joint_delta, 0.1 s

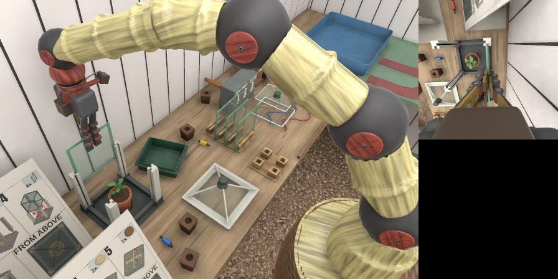R joints 0 33 18 62 0 66 -75, 781 4 246, 0 0 -100, 97 -25 0, 2. Torso joints 256. Camera 290 434 879, 23 -65 -72, -92 -38 5

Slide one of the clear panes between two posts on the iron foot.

R500514520509500456500498
